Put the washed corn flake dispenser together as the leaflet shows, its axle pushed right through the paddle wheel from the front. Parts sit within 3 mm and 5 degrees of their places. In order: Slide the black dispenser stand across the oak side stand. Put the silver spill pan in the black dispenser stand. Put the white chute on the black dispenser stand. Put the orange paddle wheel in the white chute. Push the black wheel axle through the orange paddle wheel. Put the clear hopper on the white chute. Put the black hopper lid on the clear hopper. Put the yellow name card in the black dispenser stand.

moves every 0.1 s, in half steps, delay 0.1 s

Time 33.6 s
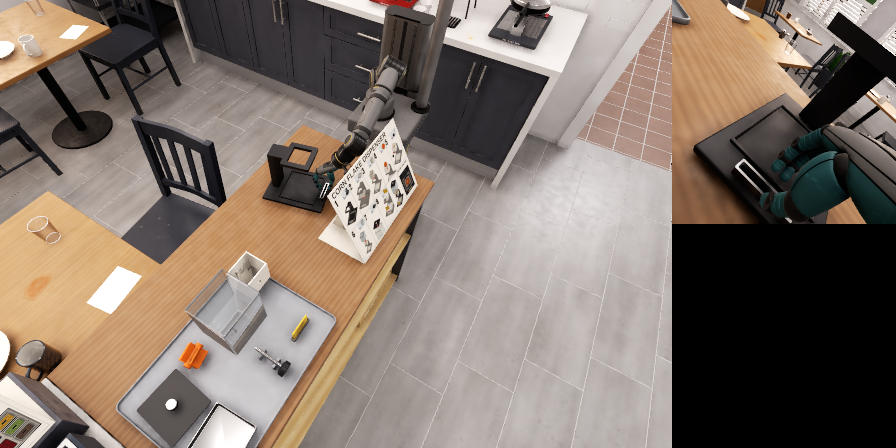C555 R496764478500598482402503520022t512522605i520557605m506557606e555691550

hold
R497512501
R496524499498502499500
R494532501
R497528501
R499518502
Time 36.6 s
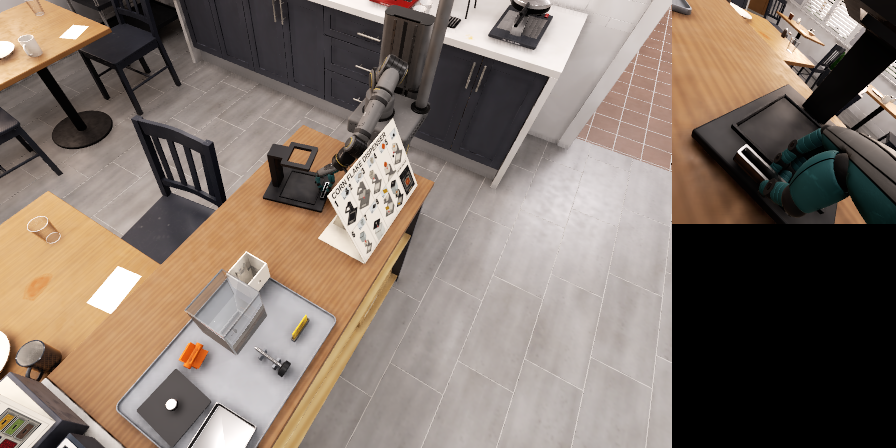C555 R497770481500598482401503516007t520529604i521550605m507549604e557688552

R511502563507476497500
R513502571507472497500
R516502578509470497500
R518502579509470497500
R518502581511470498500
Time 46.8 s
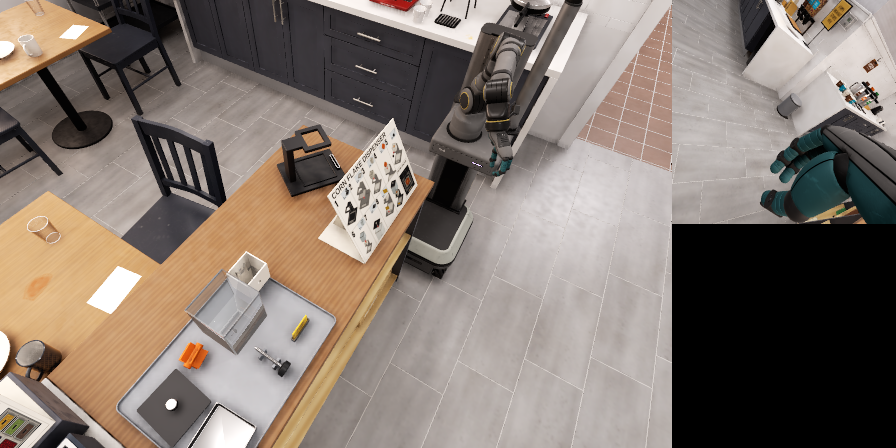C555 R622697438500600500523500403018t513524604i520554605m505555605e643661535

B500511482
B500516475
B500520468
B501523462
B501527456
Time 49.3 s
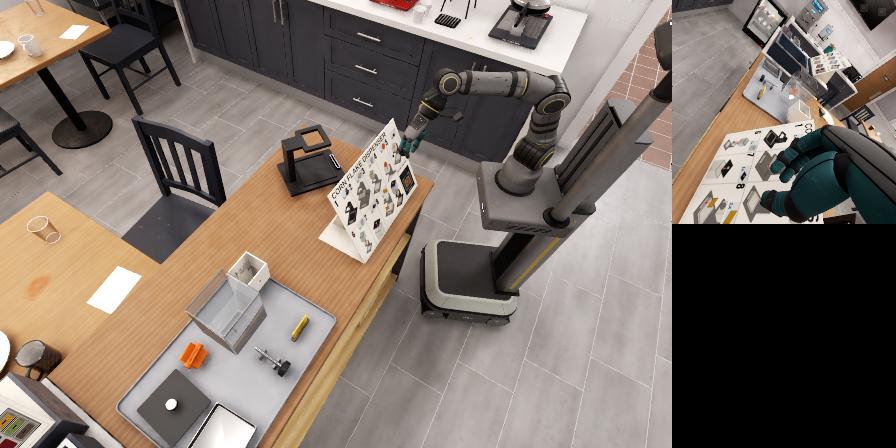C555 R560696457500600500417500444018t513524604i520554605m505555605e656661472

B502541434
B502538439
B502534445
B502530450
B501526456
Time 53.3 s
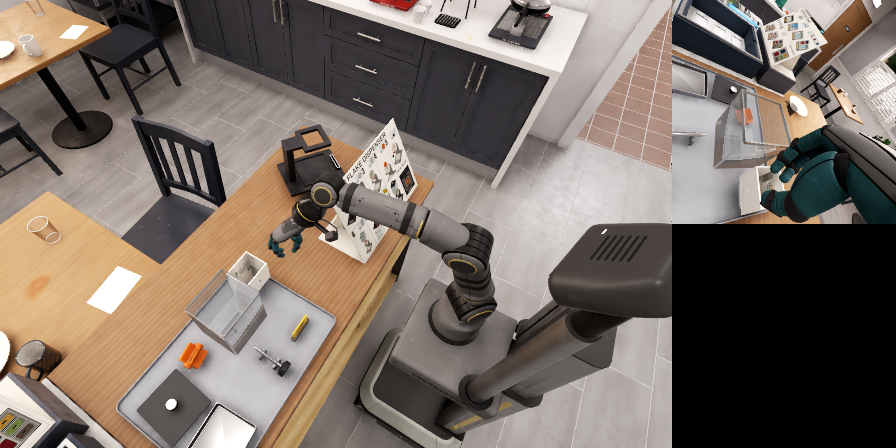C555 R473697362500600500403500476018t513524604i520554605m505555605e568661341

B502538500
B501531500
B501524500
B501517500
B501510500
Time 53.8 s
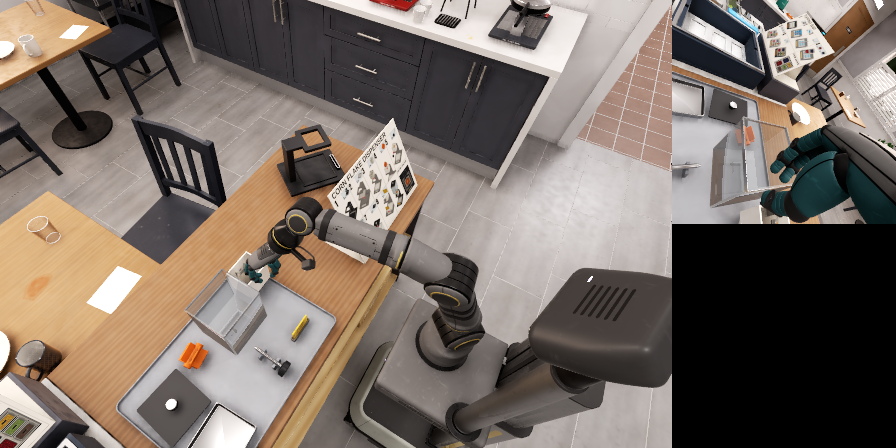C555 R463696348500600500403500476018t513524604i520554605m505555605e559661328

hold
hold
hold
hold
R494518484500492500500
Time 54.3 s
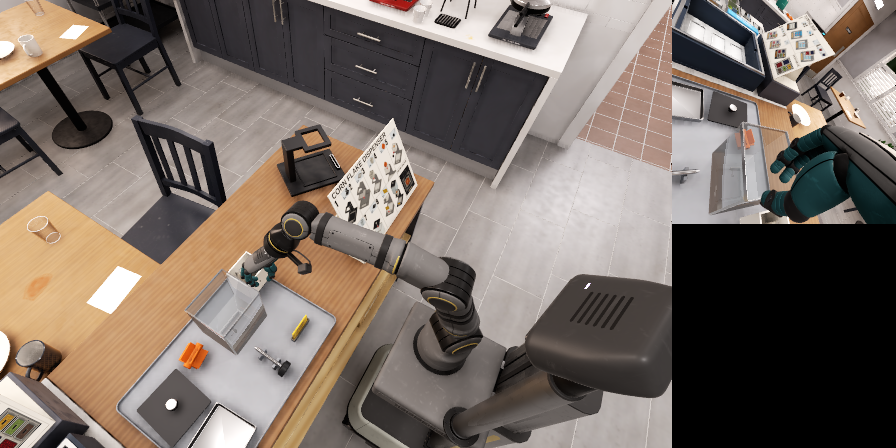C555 R462696347500600500403500476018t513524604i520554605m505555605e559661328

R488538463500484500500
R479562441500476500500
R475576426500472500500
R471584416500468500500
R472588412500466500500
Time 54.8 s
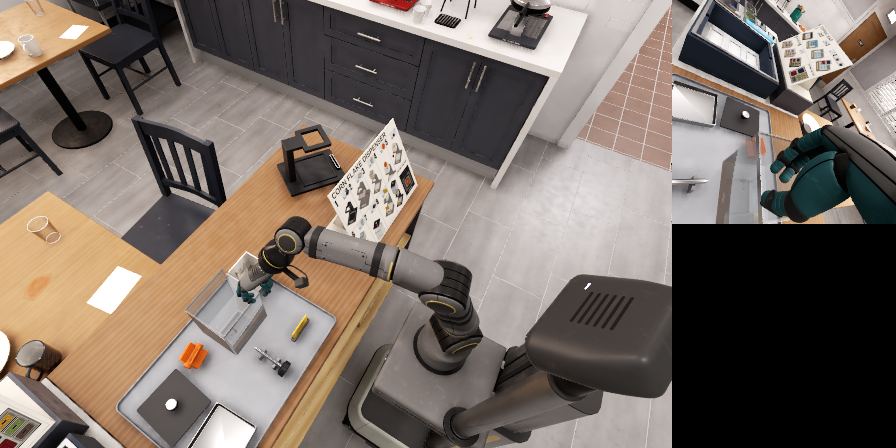C555 R458707337500600500407500463018t513524604i520554605m505555605e556662326

R472588412500464500500
R471588414497464501500
R471588414497466501500
R471588414499466502500
R471588414499466502500
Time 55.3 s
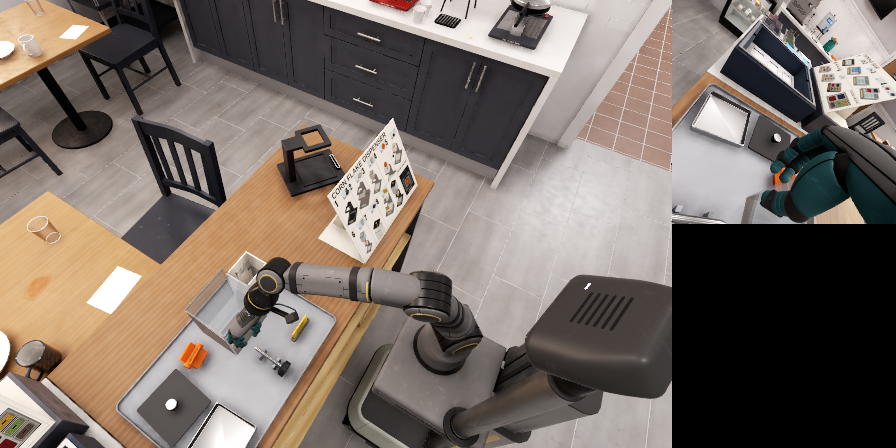C555 R452726318500600500420500440018t513524604i520554605m505555605e546667322

R471588414500464500500
R472590415498466499500e440552475
R473588413500466500500
R472586415499466502500
R473582417499468502500
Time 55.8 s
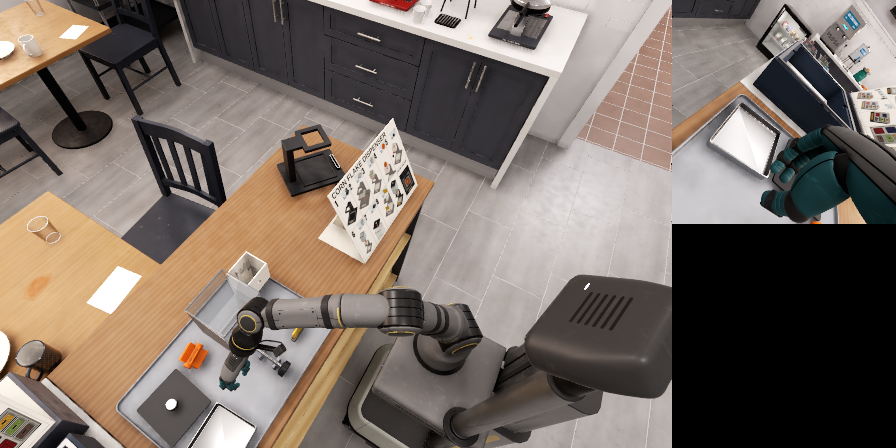C555 R445745299501600501438501422018t513524604i520554605m505555605e533678317

R476572431499472502500
R483556446499478502500
R490532467499486502500
R497514486
hold
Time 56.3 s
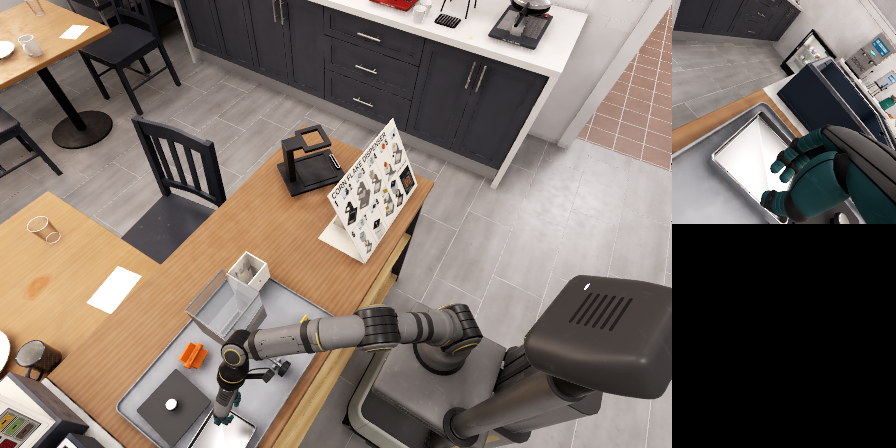C555 R441758286500600500452501412018t513524604i520554605m505555605e526688315

hold
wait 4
R501496503
hold
hold
hold
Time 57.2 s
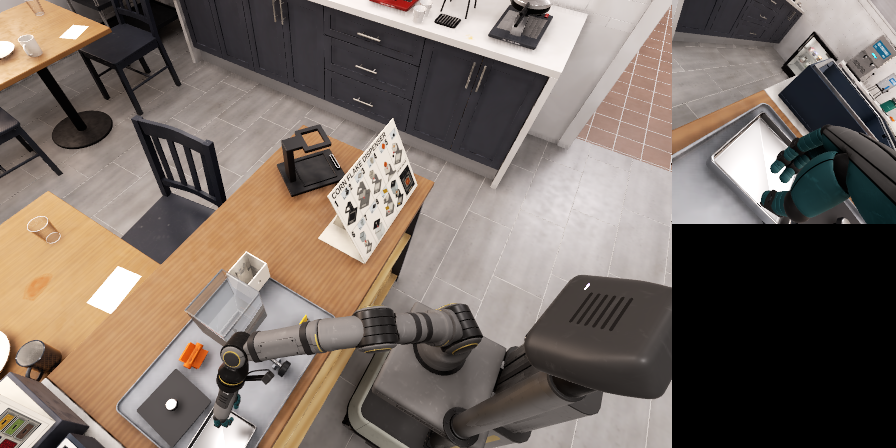C555 R441758286500600500453500412018t513524604i520554605m505555605e526688315

R502518501
R502538501498498499500
R501556503
R498560503
R499554502
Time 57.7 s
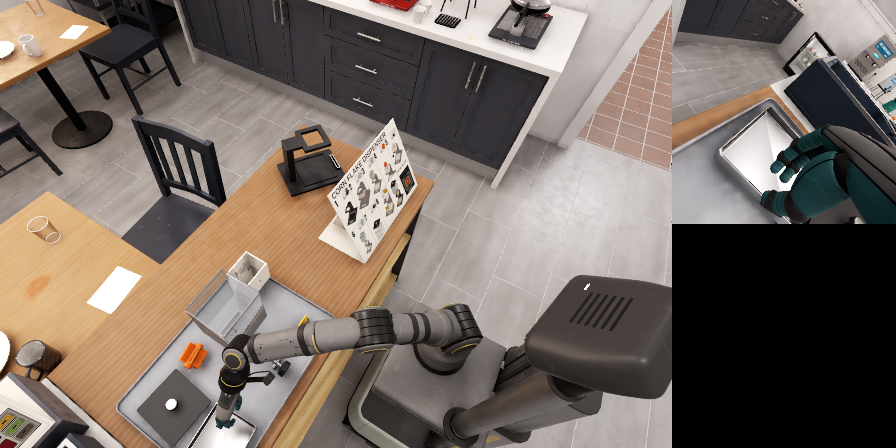C555 R441766286500600500453500412018t513524604i520554605m505555605e524691316

R502542501
R502526501
hold
hold
hold
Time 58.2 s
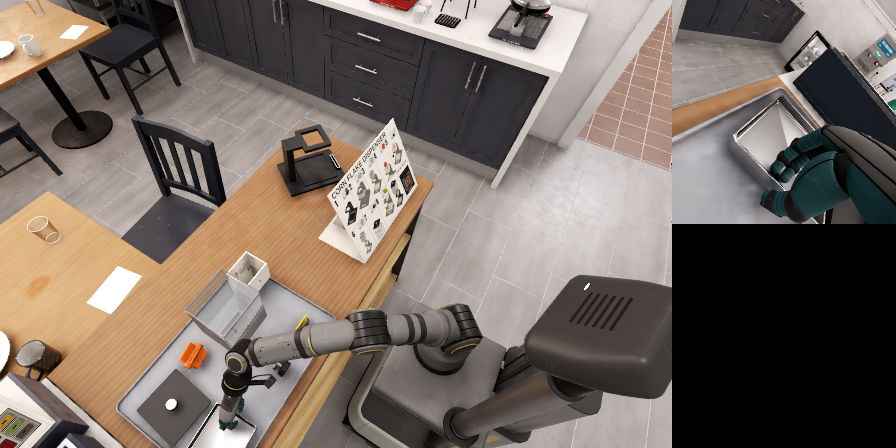C555 R441772286500600500453500412018t513524604i520554605m505555605e522694316

Rt500503500i500498500m500497500
Rt500505500i500495500m500495500
Rt500505500
Rt500505500i500495500m500495500
Rt500504500i500495500m500495500
Rt500504500i500495500m500495500
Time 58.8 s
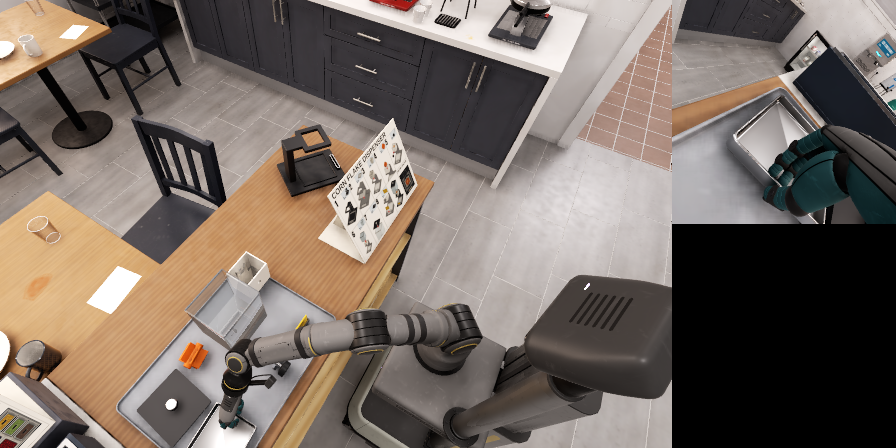C555 R441772286500600500453500412006t513530605i520548605m505548605e522694316

Rt500499500i500495500m500495500
Rt500501500i500496500
R501496503t500504499i499499499m500499499
R502482504496500502500t501509497i498498498m500498498
R502466504491500503500t501510497i499497498m500497498
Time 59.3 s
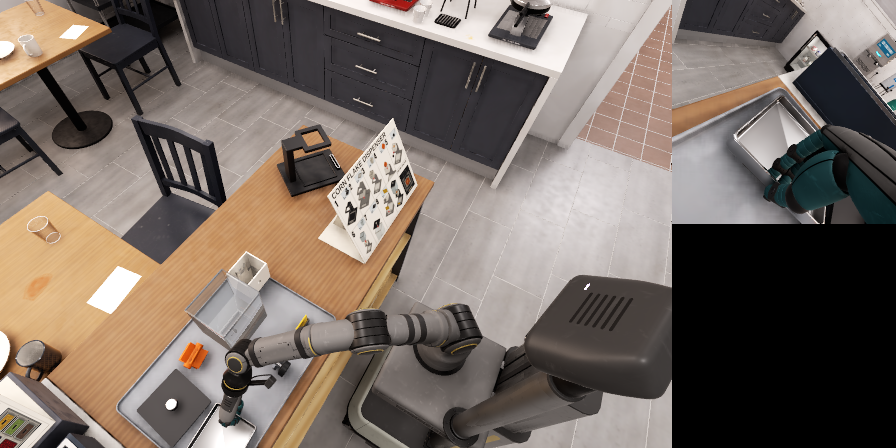C555 R441771286500600499453499412000t513532604i520545605m505545605e522693316

R502450504482500510500t501509497i499496498m500496498e514468514
R501442506475500512500
R501436506471500515500m499495498
R503438507471500515500i499495499
R504446505474500514500
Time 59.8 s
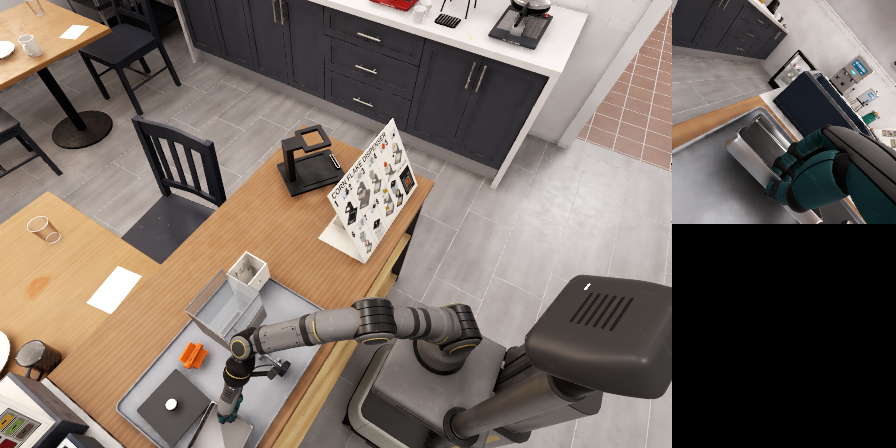C555 R441760286492598483454481413000t513534604i520546605m505546606e526686321

R502458504479500510500
R501474503
R501486503493500503500
hold
hold
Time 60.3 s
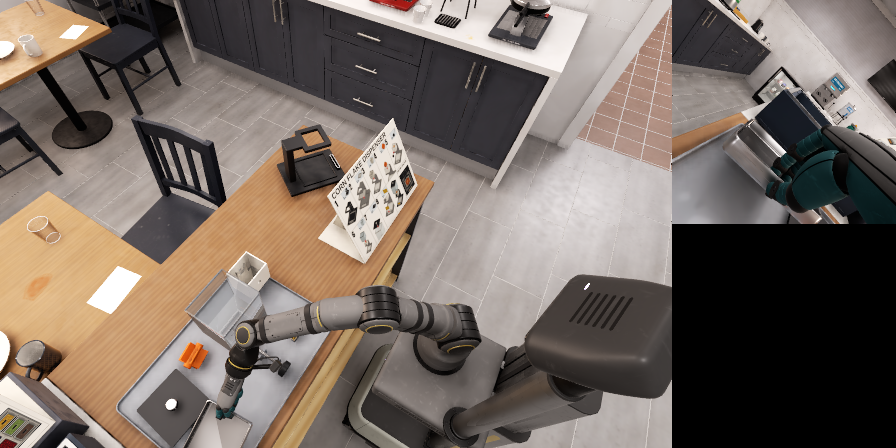C555 R441754286487596474455471416000t513533604i520546606m505546606e527684324

hold
R507474514500502500500
R514446526500504500500
R521414540498508499500
R525394550497508501500
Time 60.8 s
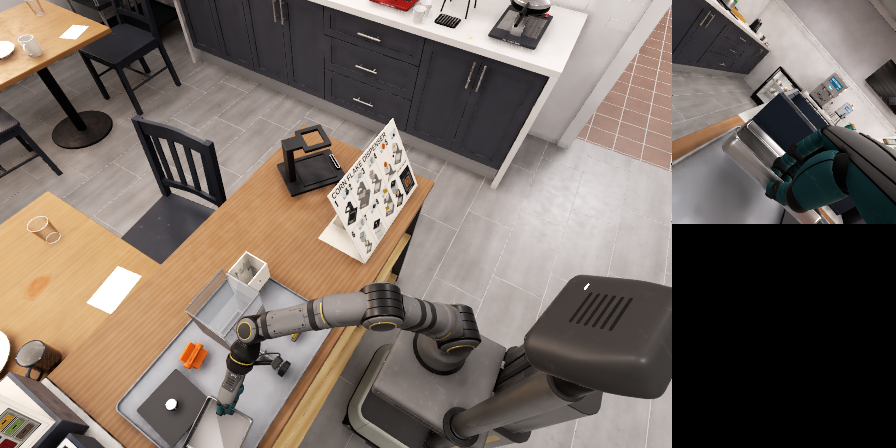C555 R443747290486596474453471417000t512533604i520546606m505546606e531679325

R529386558497510501500
R533384563500510500500t501507498i498494497m500493496
R534386568500510500500
R535386571500510500500
R535390574498510499500
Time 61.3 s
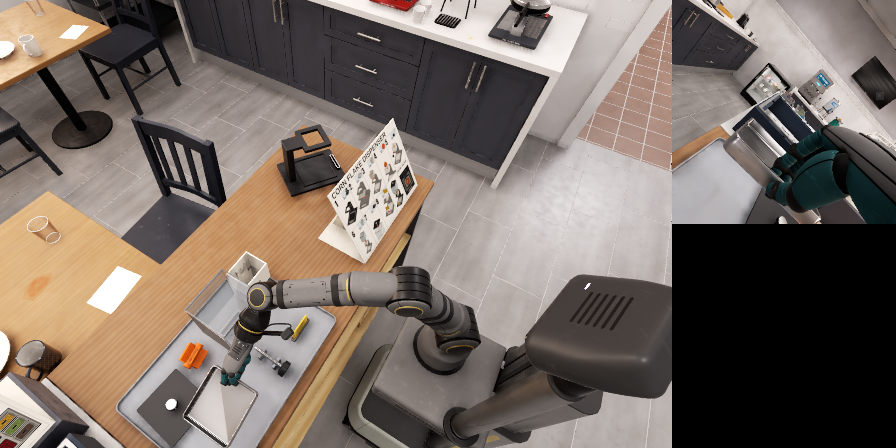C555 R449723302484595475447470420000t512533604i519545605m506545606e544668329

R538392577498510499500
R539398579498510499500
R540400584500510500500
R544404586500510500500
R544406589500510500500
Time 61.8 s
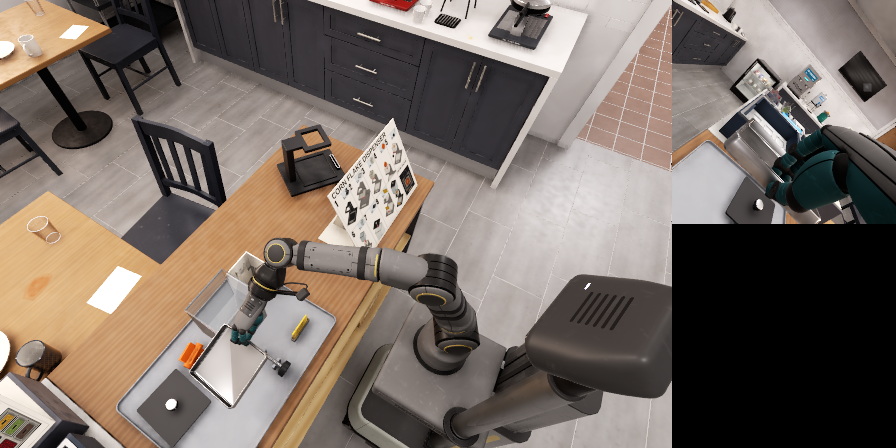C555 R458701319482595476441470425000t512533604i519545605m506545606e555662332

R545410592498510499500
R545412595497510501500
R547414596497510501500
R547414596500512500500
R545414595500510500500
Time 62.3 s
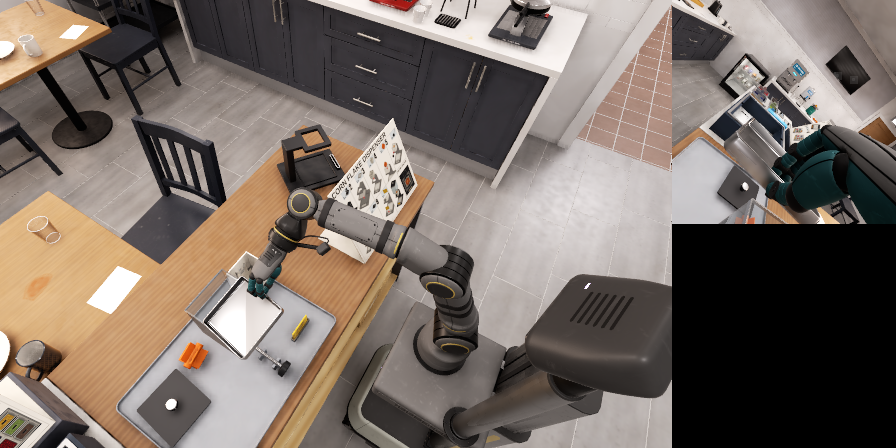C555 R468682339480595477436469430000t512533604i519545605m506545606e560661335

R545414592500510500500
R544412589500510500500
R542412585499510502500i500495499
R535424571497508501500
R526440555498506499500
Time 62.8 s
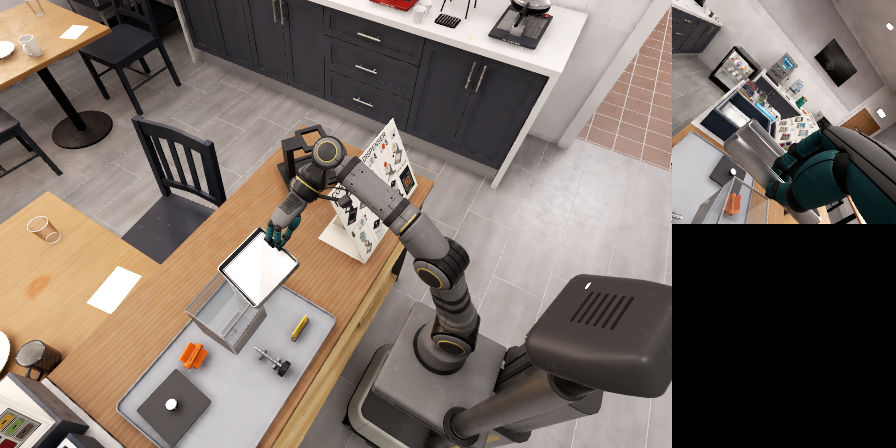C555 R477664357478595478431469435000t513533604i520546606m506545606e557663342

R516464534
R506482516500502500500
hold
hold
hold
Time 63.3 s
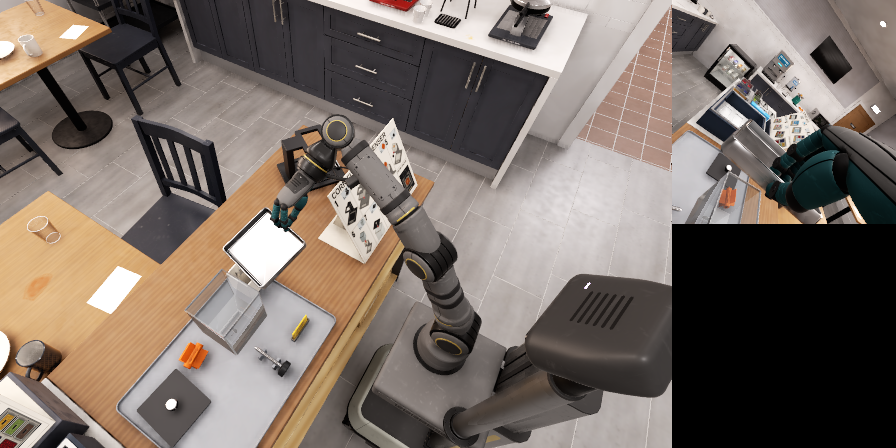C555 R479659361478595479429469436000t512533604i521545606m506545606e554665346

hold
hold
hold
R502500501
hold
hold
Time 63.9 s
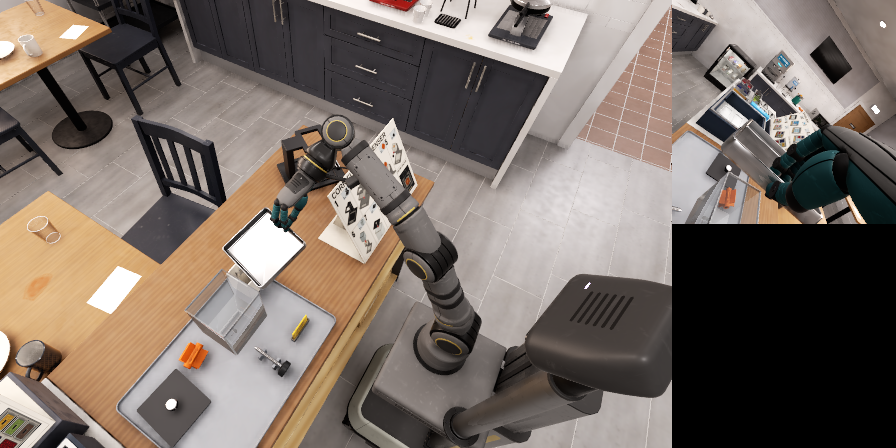C555 R479660361478595479429469436000t512533604i521545606m506545606e554665346

hold
hold
B500497500
B500490500
B499483500
R503498507 B499476500
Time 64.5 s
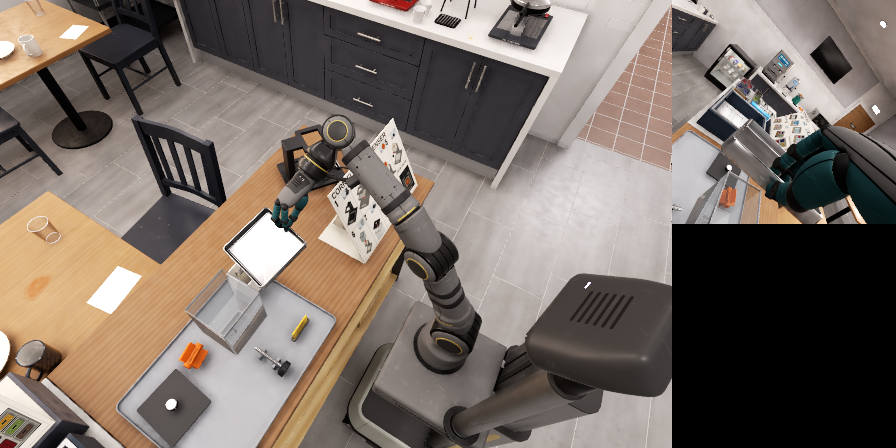C555 R480660363478595479429469436000t512533604i521545606m506545606e556665349

B498469500
B498462499
B498456499
B498450500
B497445500
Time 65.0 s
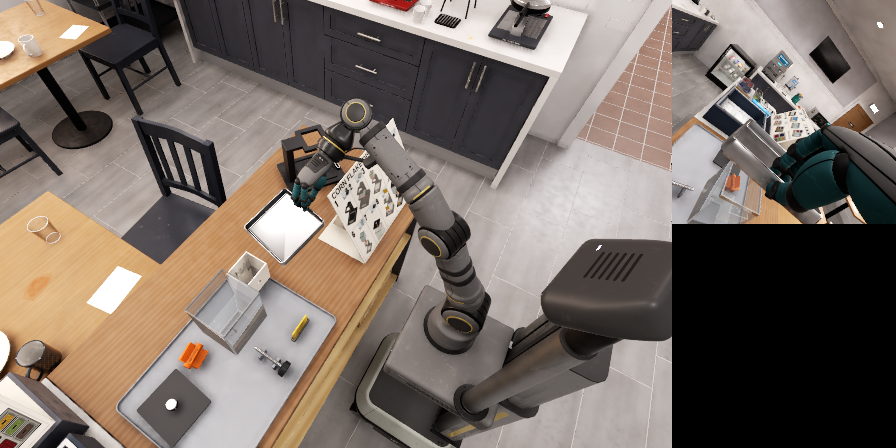C555 R491660379478595479429469436000t512533604i521545606m506545606e568665366

B497441499
B497437499
B497433500
B497430500
B497428499
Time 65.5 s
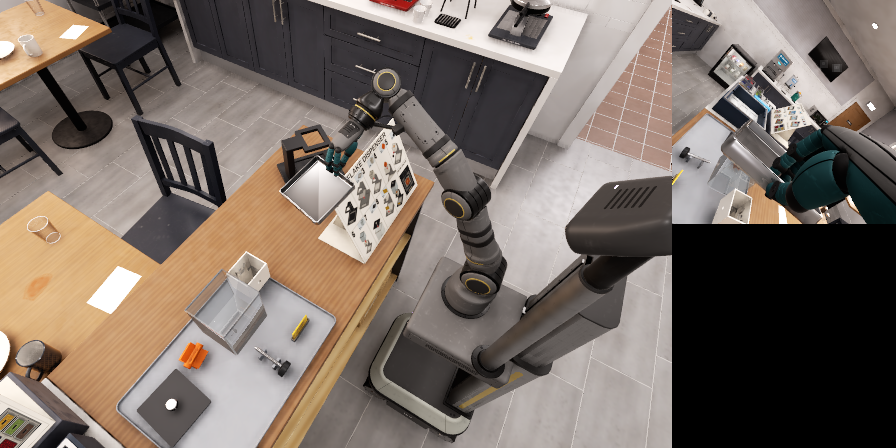C555 R510660407478595479429469436000t512533604i521545606m506545606e587665395

B496427499
Rt502507498m499493496 B496426499
B497426499
B497427499
R499500502 B497429500
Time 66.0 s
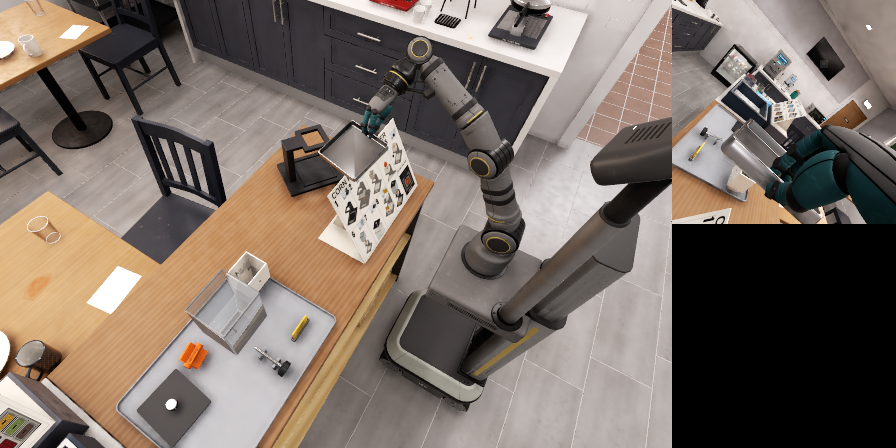C555 R532660440478595479429469437000t513533604i521545606m506545605e609665428

B497431500
B497434499
B497437499
B497441500
B497446500
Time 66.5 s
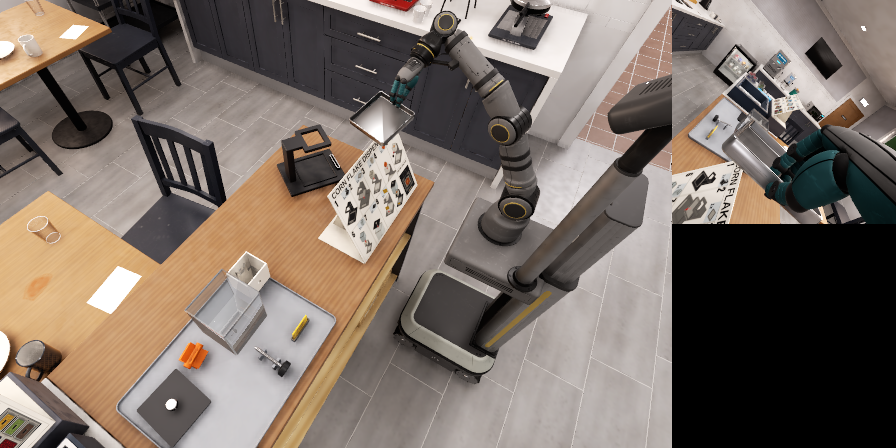C555 R552660470478595479429469437000t513533604i521545606m506545605e629665456

B497452499
B498458499
B499464500
B499471500
B499477500
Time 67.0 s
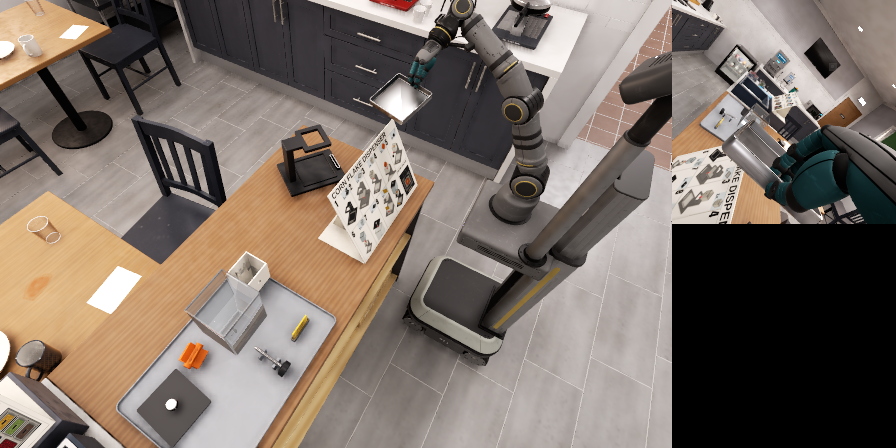C555 R565660490478595479429469437000t513533604i521545606m506545605e641665474

B499484500
B500492500
B500497501
B500497506
B500493513
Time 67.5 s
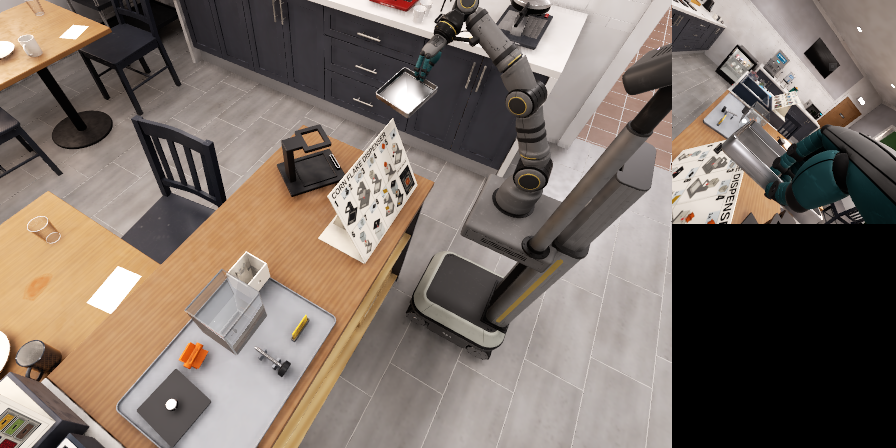C555 R568660494478595479429469437000t513533604i521545606m506545605e643665478

B500488520
B500484526
B501480533
B501476539
B501473546
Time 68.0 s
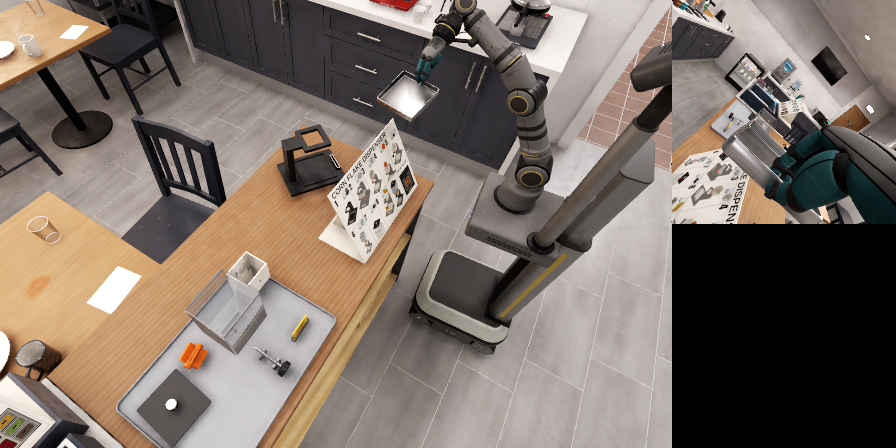C555 R568660490480595477435469430000t513533604i521545606m506545605e645665482

B501470552
B502466557
B502463562
B502461566
B503458571
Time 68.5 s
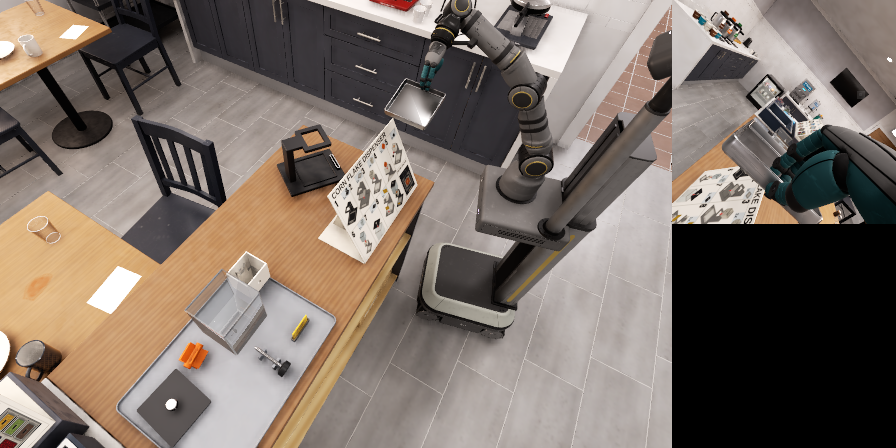C555 R571660482485595473451469418000t513533604i521545606m506545605e648665490

B503455575
B503454578
B503452580
B504451583
B504450585
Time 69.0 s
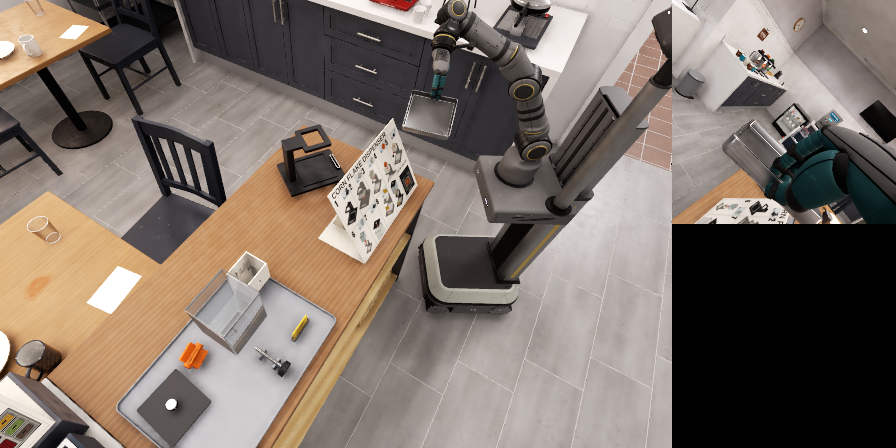C555 R577660471493595470476469408000t513533604i521545606m506545605e648665501

B504449586
B504449586
B504449586
B504449585
B504450584
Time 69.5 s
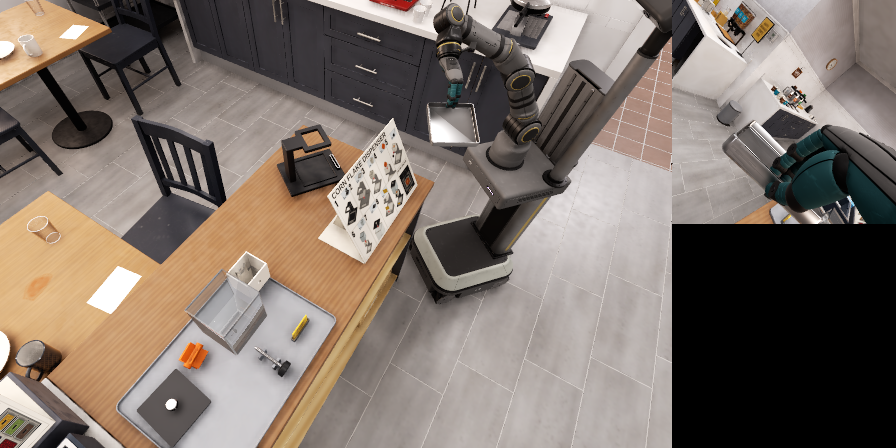C555 R586660462503595469506469405000t513533604i521545606m506545605e645665513

B504451583
B504452581
B503454578
B503456574
B503458571
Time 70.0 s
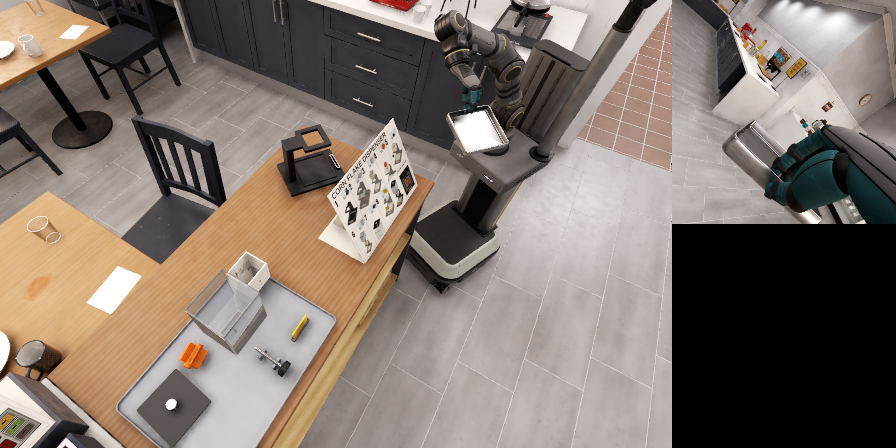C555 R597660457512595472534469411000t513533604i521545606m506545605e638665523

B502460567
B502463562
B502467556
B502470551
B501473546
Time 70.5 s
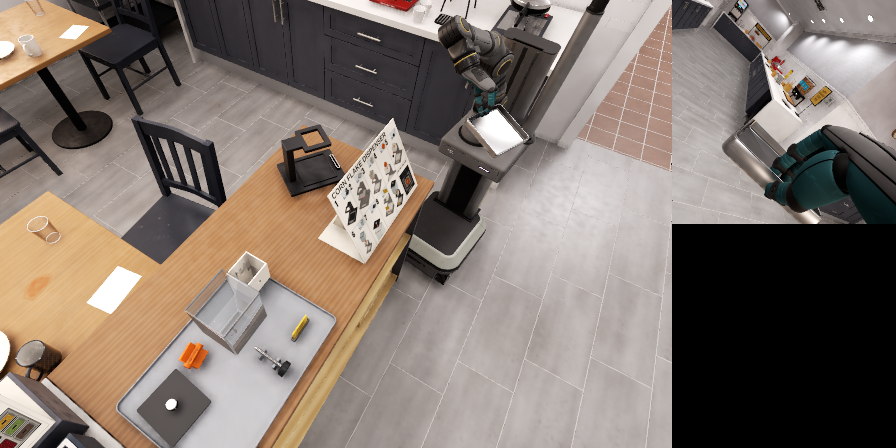C555 R606660456518595475554469422000t513533604i521545606m506545605e632665528

B500476540
B500480533
B501485526
B501489519
B500492513
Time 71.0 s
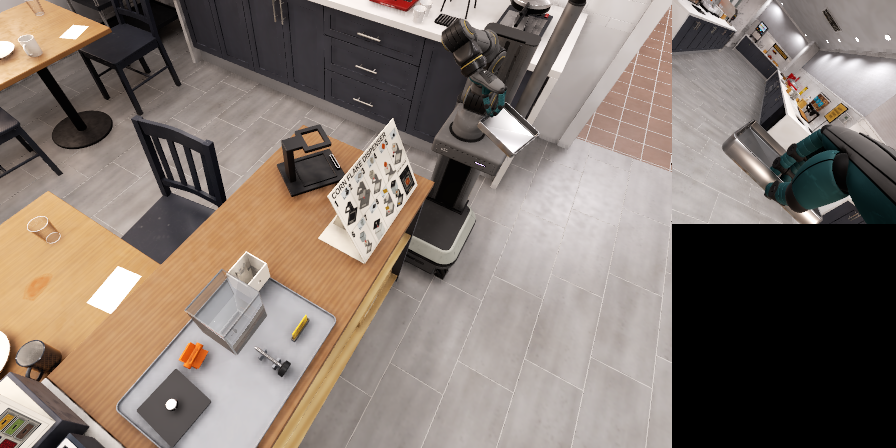C555 R612660456521595478563469429000t513533604i521545606m506545605e628665531

hold
B500494501
B502485500
B503471500
B504459500
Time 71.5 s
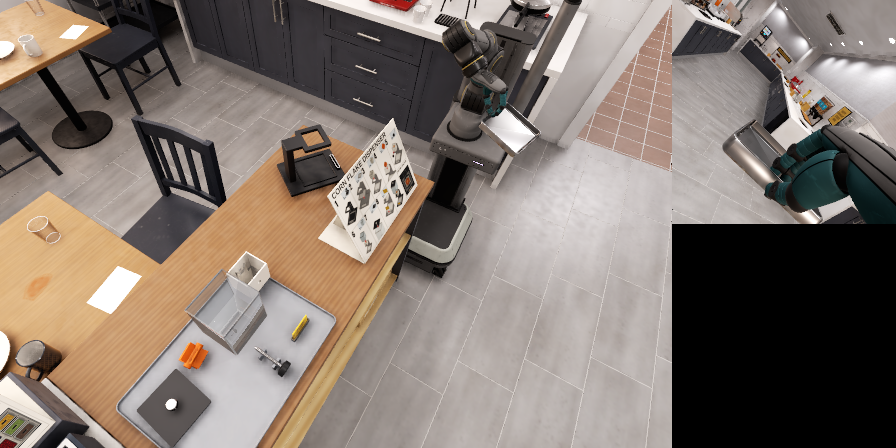C555 R610660457521595478565469430000t513533604i521545606m506545605e622665534

B505449500
B506442500
B506438500
B506437500
B506438500
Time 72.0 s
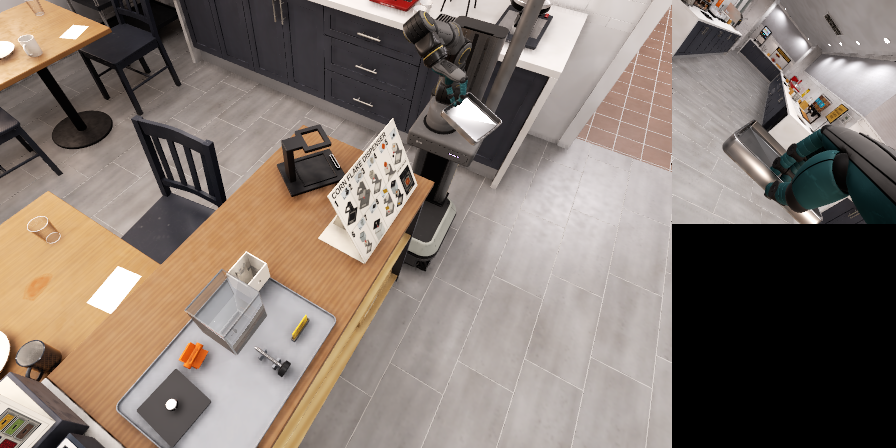C555 R582660470522595478564469430000t513533604i521545606m506545605e594665546

B505443500
B504450500
B504460500
B503472500
B501486500
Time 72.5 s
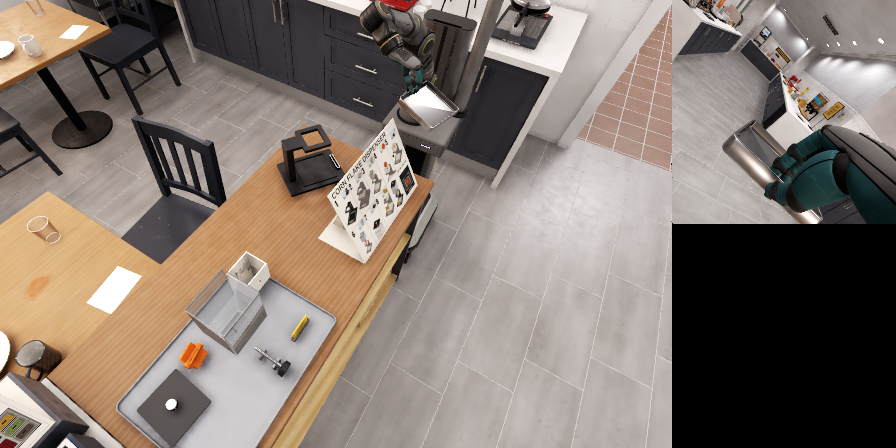C555 R557660481522595478564469430000t513533604i521545606m506545605e572665557

hold
hold
hold
hold
hold
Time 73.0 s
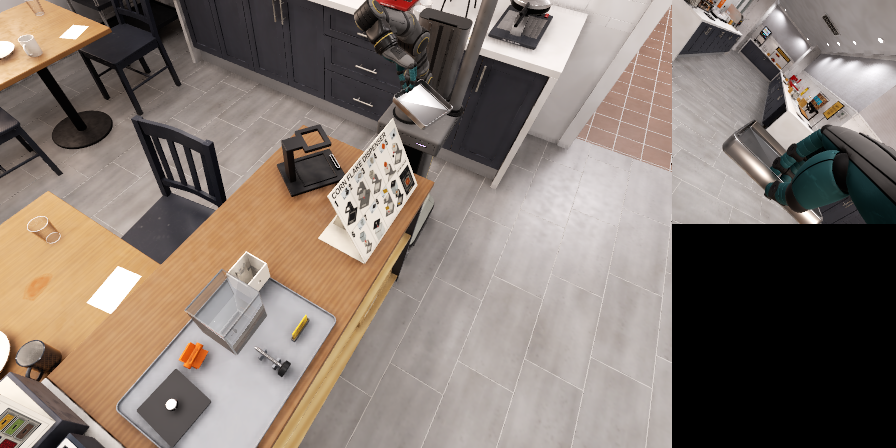C555 R556660482522595478565469430000t513533604i521545606m506545605e571665557

hold
R496502502
R481514518
R460532538500502500500
R439550560500504500500
R425562573
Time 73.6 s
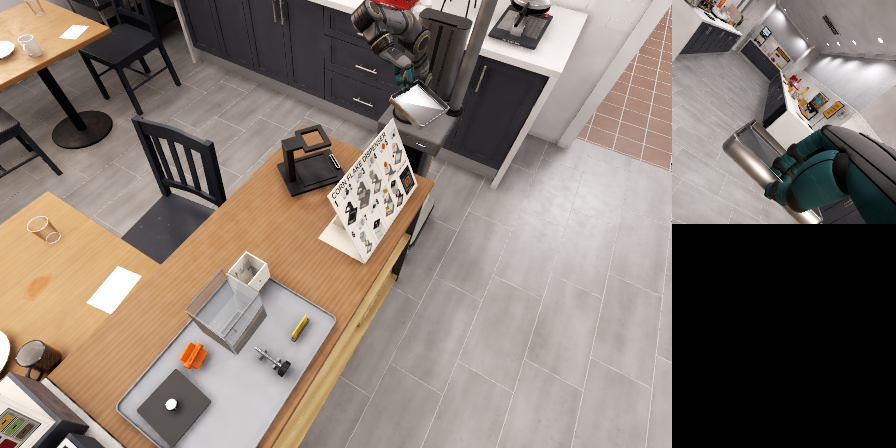C555 R553663485522595478564469430000t513533604i521545606m506545605e573663562

R419568583500504500500
R417572586500506500500
R418572587
R418572587500506500500
R420572589500506500500
